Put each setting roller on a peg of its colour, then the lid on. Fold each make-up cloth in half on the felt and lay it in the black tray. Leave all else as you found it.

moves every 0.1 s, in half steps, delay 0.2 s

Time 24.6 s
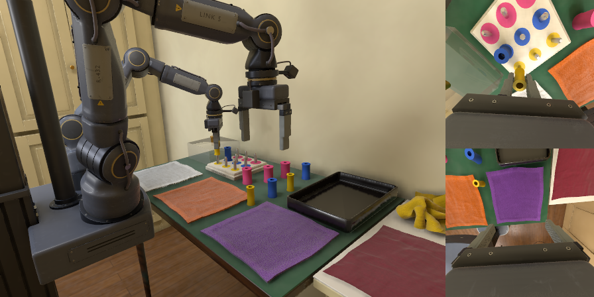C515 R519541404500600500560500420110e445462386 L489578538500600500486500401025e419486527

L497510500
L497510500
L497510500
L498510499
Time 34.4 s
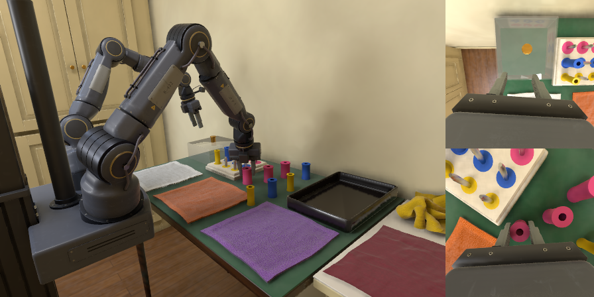C515 R517594498508594533597500477036e478480438 L467561581522597514553500415053e393474534

R498450499
R498438499
R500430500
R499428502
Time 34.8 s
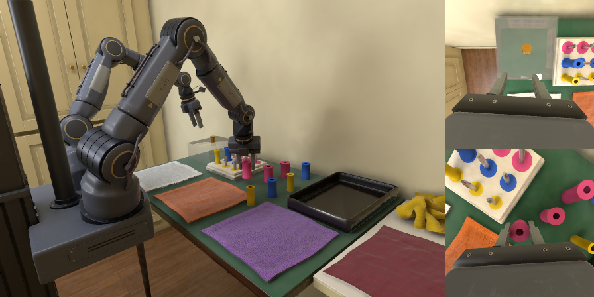C515 R517586497508594533597500477036e476477436 L467561581522597514553500415053e393474534

R498432509
R498444529
R494460552
R493480573e492514552
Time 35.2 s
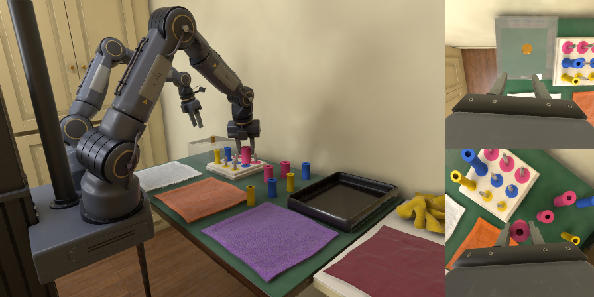C515 R517572499508594533597500477036e470472432 L467561581522597514553500415053e393474534

R493492586e494524565
R492498593e498532570
R492500591e500536564
R490498592503500500500e499540566
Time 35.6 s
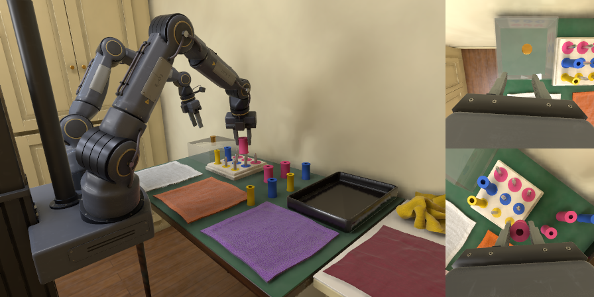C515 R516568515508594533597500477036e468474441 L467561581522597514553500415053e393474534

R492498593
R492498591
R490498589
R492498581
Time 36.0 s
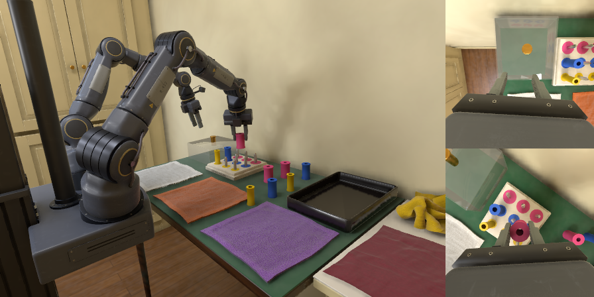C515 R514568535508594533597500477036e467482455 L467561581522597514553500415053e393474534

R494500572
R496500553
R498504542
R499512527
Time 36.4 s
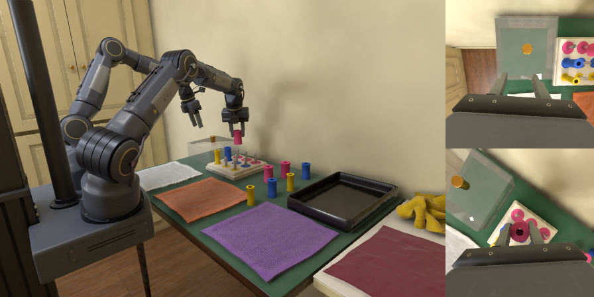C515 R513568552508594533597500477036e467493467 L467561581522597514553500415053e393474534

R499522517
R499522507
R499518502
R500508497
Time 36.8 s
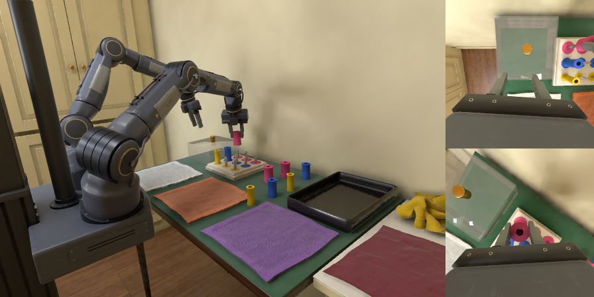C515 R513572557508594533597500477036e467501472 L467561581522597514553500415053e393474534

hold
hold
hold
R498500499
R498504499
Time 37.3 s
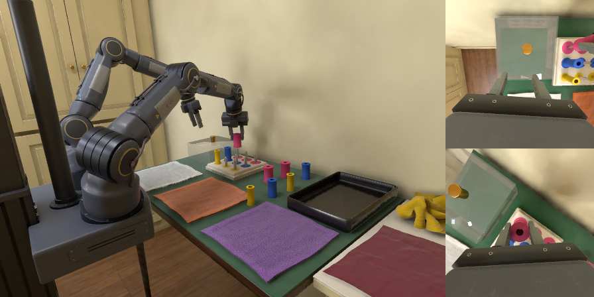C515 R513574558508594534597500477036e467502472 L467561581522597514553500415053e393474534

R497508498
R498510496
R498510496
R500508497
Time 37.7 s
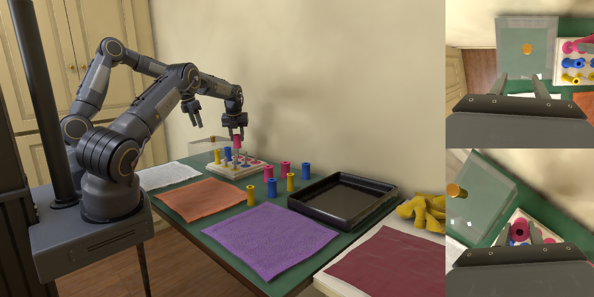C515 R512575558508594534597500477036e467502473 L467561581522597514553500415053e393474534

R498508499
R498510499
R500510497
R500510497
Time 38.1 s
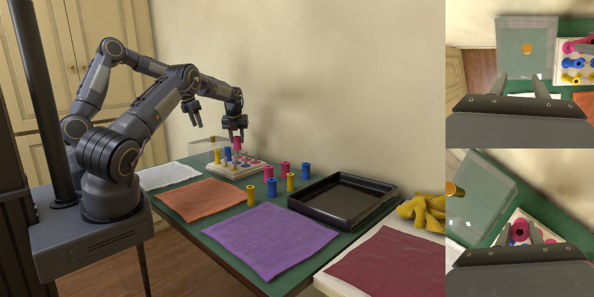C515 R512577558508594534597500477036e468503473 L467561581522597514553500415053e393474534

R500508497
R497508498
R498508496
R500510497
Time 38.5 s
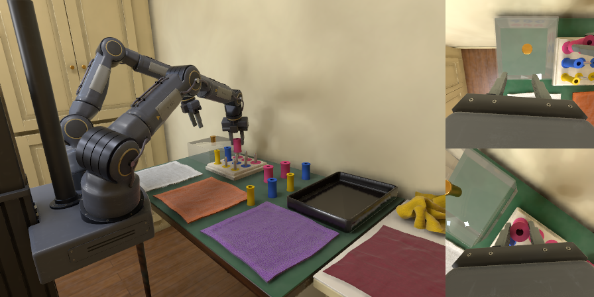C515 R513580558508594534597500477036e468504473 L467561581522597514553500415053e393474534

R500510497
R498510499
R498510499
R500508497
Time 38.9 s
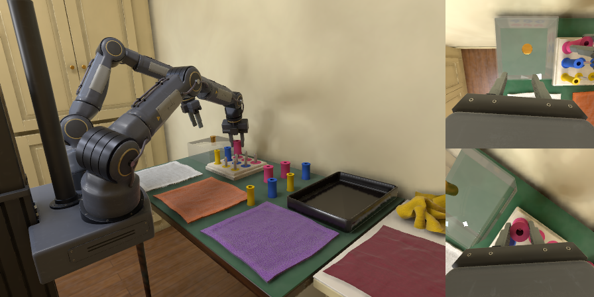C515 R512582558508594534597500477036e468505474 L467561581522597514553500415053e393474534

R500508497
R500510497
R500508497
R500504497
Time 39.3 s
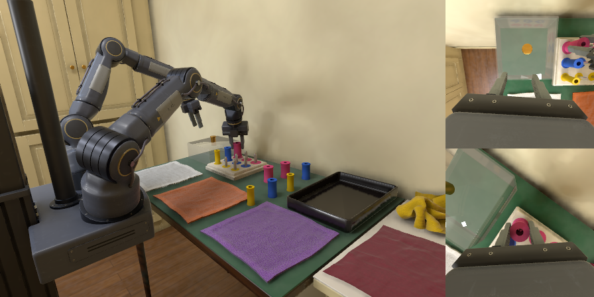C515 R512585558508594534597500477036e468506474 L467561581522597514553500415053e393474534

R500504497
R500504497
R500504497
R500504497
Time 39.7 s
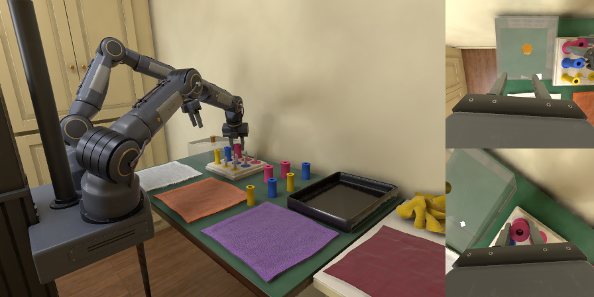C515 R512586558508594534597500477036e469506474 L467561581522597514553500415053e393474534

hold
R500498497
hold
hold
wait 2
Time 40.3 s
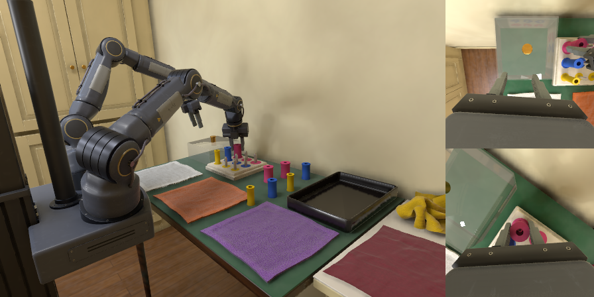C515 R513586558508594534597500477036e469507474 L467561581522597514553500415053e393474534

hold
R498498499500500500518
hold
hold
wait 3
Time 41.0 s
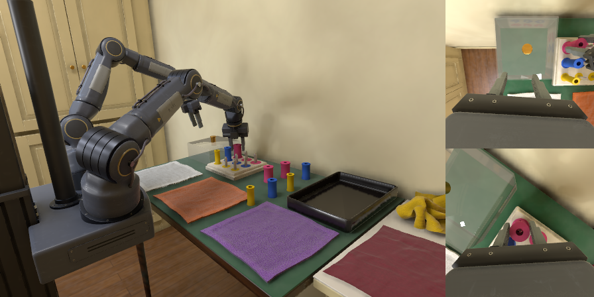C515 R512586558508594533597500477049e469507474 L467561581522597514553500415053e393474534

R498496496
R498488496
R500476497
R500462497
R501450496
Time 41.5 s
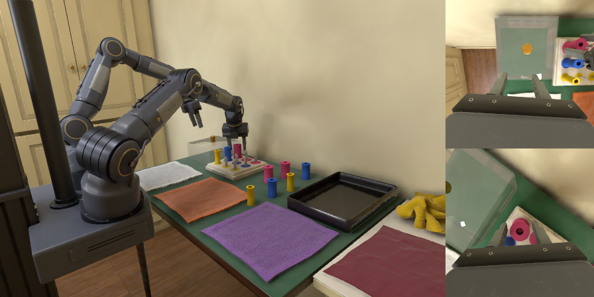C515 R512586558508594533597500477054e469506474 L467561581522597514553500415053e393474534

R502444491
R506450479
R514470460
R523488439
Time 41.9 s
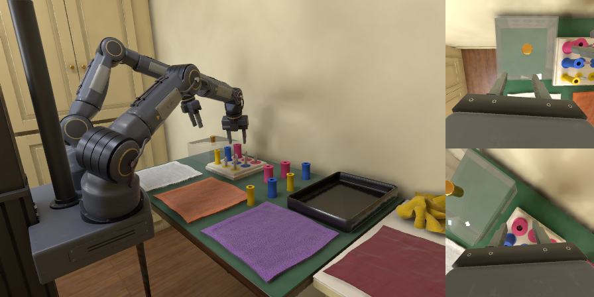C515 R513576557508594534597500477054e468502472 L467561581522597514553500415053e393474534

R531498423
R535502415
R536502411
R534502409
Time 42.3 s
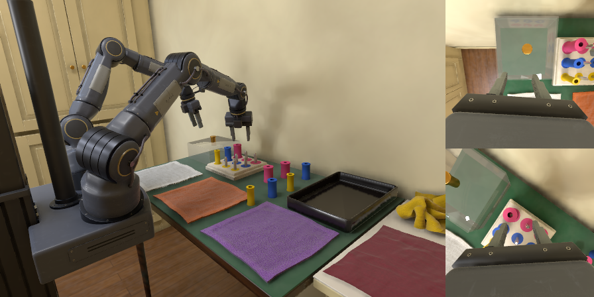C515 R517573546508594534597500477054e470494465 L467561581522597513553500415053e393474534

R536502411
R534504412
R534504412
R535502415
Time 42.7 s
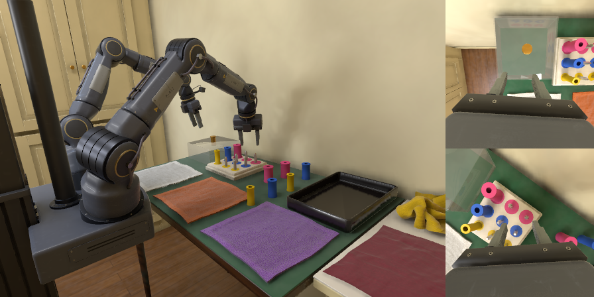C515 R525574528508594534597500477054e475486453 L467561581522597514553500415053e393474534

R533502417
R530504424e514492463
R526510436
R520520449
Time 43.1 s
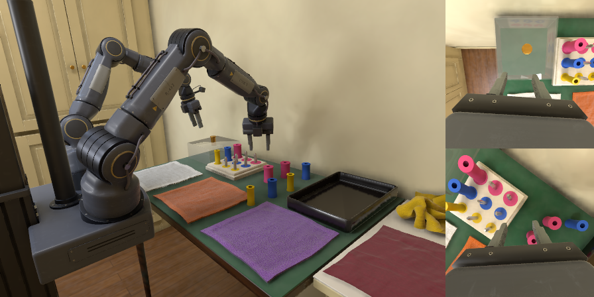C515 R532574510508594534597500477054e479482441 L467561581522597514553500415053e393474534

R511532468
R506542479
R502548491
R500550497
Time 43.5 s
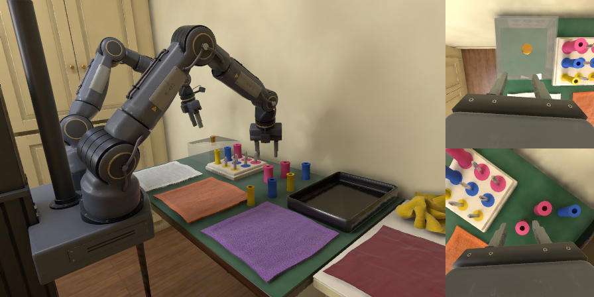C515 R537579499508594534597500477054e482482436 L467561581522597514553500415053e393474534

R498548499
R497544498
R498530499
R498516499
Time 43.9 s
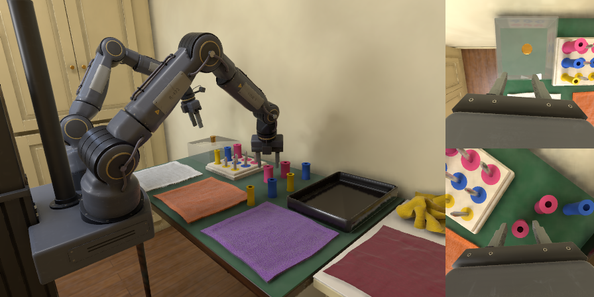C515 R537589498508594533597500477054e486487438 L467561581522597514553500415053e393474534

R498506499
R498502499
hold
R498498499500500500497
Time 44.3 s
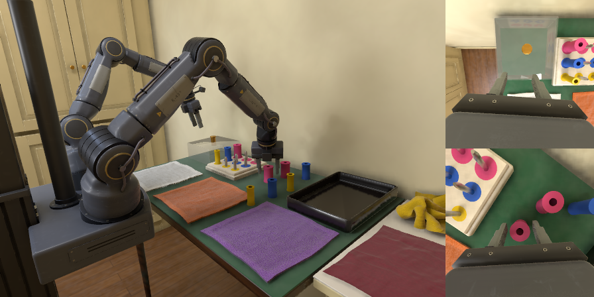C515 R537594498508594533597500477054e487489439 L467561581522597514553500415053e393474534

hold
hold
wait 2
R498498499500500500497
hold
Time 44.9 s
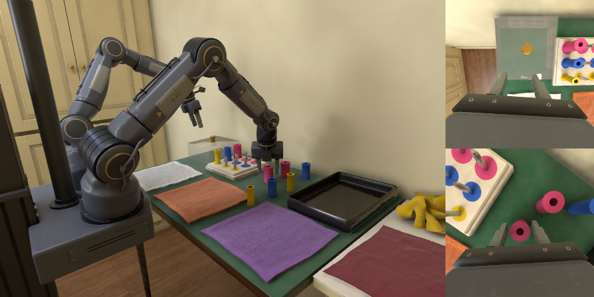C515 R537594498508594533597500477051e487489439 L467561581522597514553500415053e393474534

R498498499500500500497
hold
R498498499500500500497
hold
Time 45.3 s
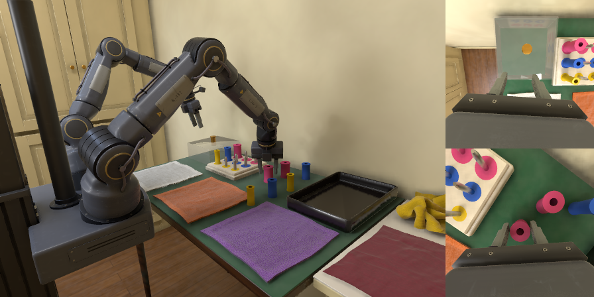C515 R537594498508594533597500477045e487489439 L467561581522597514553500415053e393474534

R500498500500500500497
hold
R498500499500500500497
hold
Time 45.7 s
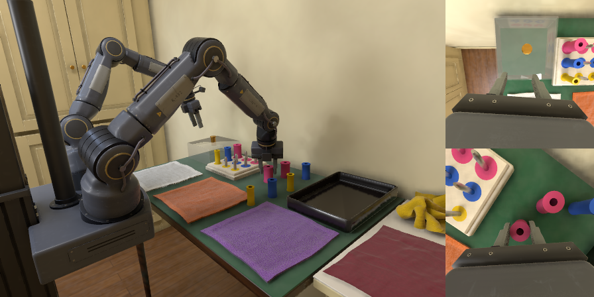C515 R537594498508594533597500477039e487489439 L467561581522597514553500415053e393474534

R500500497500500500497
hold
hold
R498500499
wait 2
R498492499
R498482499
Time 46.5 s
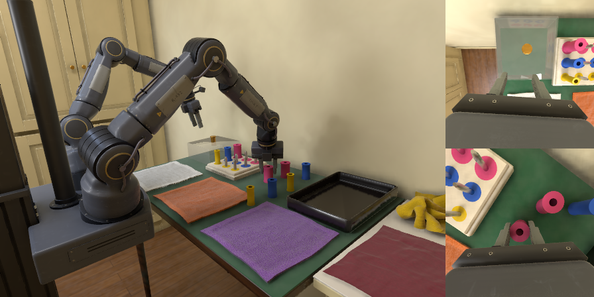C515 R537594498508594533597500477037e487489439 L467561581522597514553500415053e393474534

R498464499
R498450499
R498438499
R500432500
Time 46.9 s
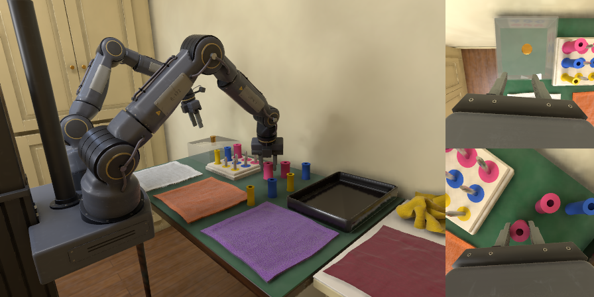C515 R537589498507594533597500477037e486487438 L467561581522597514553500415053e393474534

R499430502
R495432509
R488444528500496500500
R481462549500494500500
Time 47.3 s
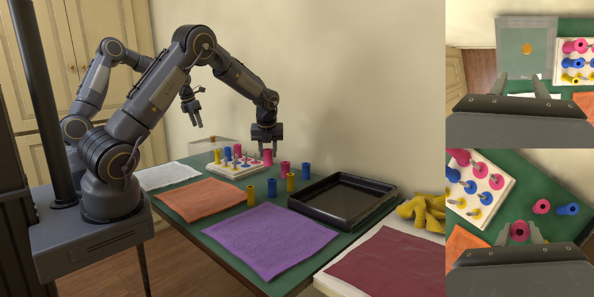C515 R537574499508594533597500477037e480481435 L467561581522597514553500415053e393474534

R475480570500494500500e488510544
R469494580501492498500e489518555
R468500585501492498500
R468498585500492500500
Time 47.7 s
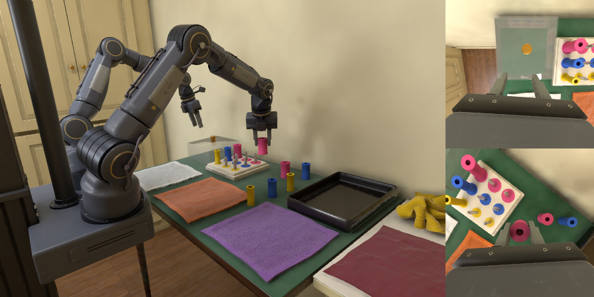C515 R533569510506594533598500481037e478481439 L467561581522597514553500415053e393474534

R470498586500492500500
R469498583500492500500
R472498577501492498500
R472498570501492498500
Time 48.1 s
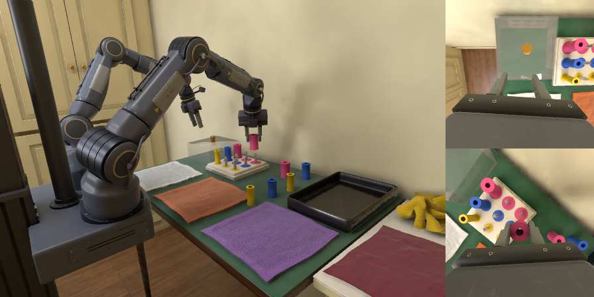C515 R527569528504594533599500487037e477486451 L467561581522597514553500415053e393474534

R479500552502494501500
R483504540502494501500
R493512525
R493518518
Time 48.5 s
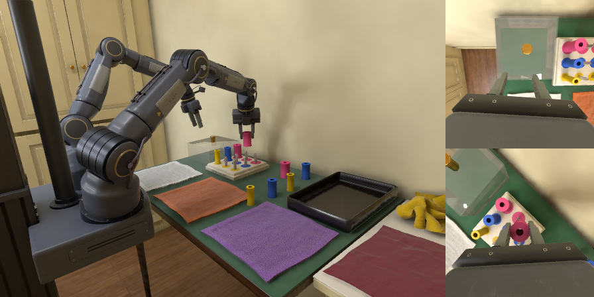C515 R522569542502594534600500492037e475494460 L467561581522597514553500415053e393474534

R495520509
R498516503
R500508497
hold
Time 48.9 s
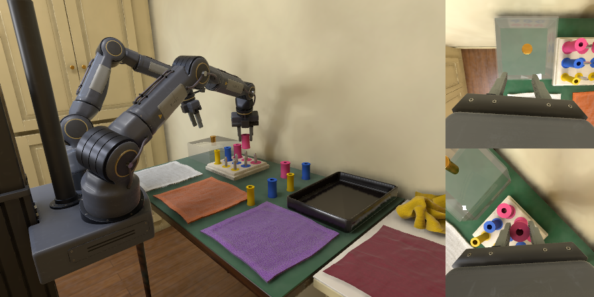C515 R521573546502594534600500493037e475498464 L467561581522597514553500415053e393474534

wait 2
R500500497
R498504499
R498508499
R498508499
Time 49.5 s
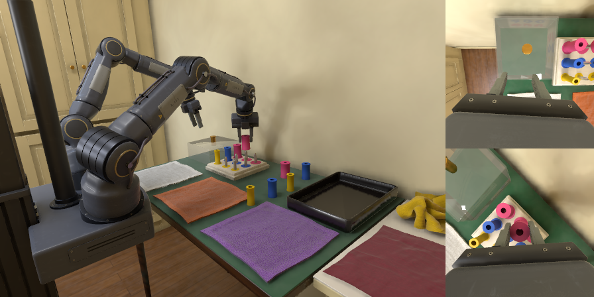C515 R521574546502594534600500493037e476498464 L467561581522597514553500415053e393474534

R500510497
R498510496
R498510496
R498508499
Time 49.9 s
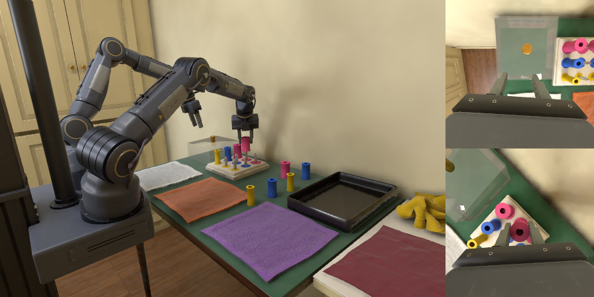C515 R521576546502594534600500493037e476499464 L467561581522597514553500415053e393474534

R498510499
R498510499
R500510497
R500508497
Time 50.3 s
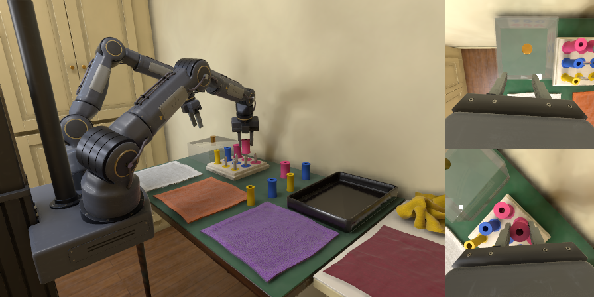C515 R521579546502594534600500493037e476500465 L467561581522597514553500415053e393474534

R500508497
R498508499
R498510499
R498510499
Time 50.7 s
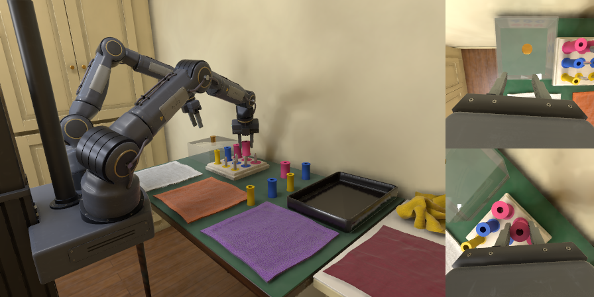C515 R521581546502594534600500493037e477501465 L467561581522597514553500415053e393474534

R500510497
R500510497
R498510496
R497508498
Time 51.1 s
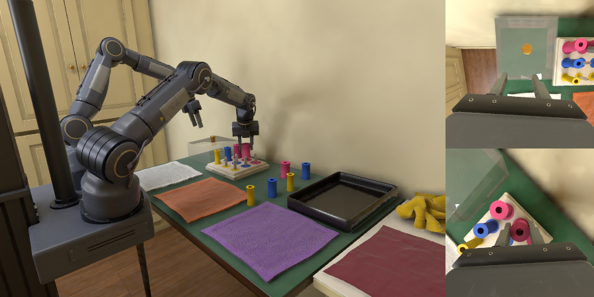C515 R521583546502594534600500493037e477502465 L467561581522597514553500415053e393474534

R498506499
R500506497
R500504497
R500504497
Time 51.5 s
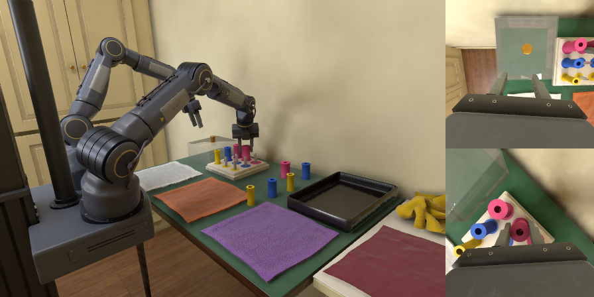C515 R521586546502594534600500493037e477503466 L467561581522597514553500415053e393474534

R498504499
R500504497
R500498497
hold
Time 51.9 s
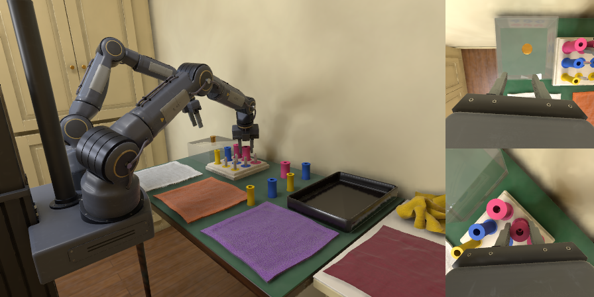C515 R521586546502594534600500493037e477503466 L467561581522597514553500415053e393474534

hold
hold
hold
hold
R498498499500500500511
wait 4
R500494497
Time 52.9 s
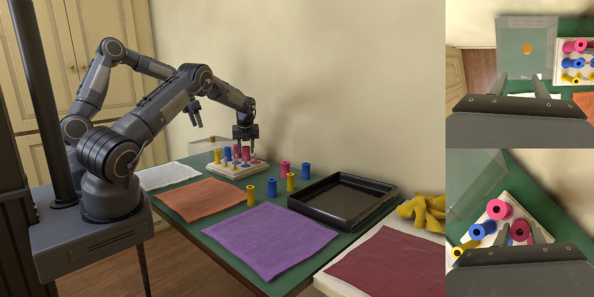C515 R521586546502594534600500493048e477503466 L467561581522597514553500415053e393474534

R500486497
R500472497
R498458499
R501448496
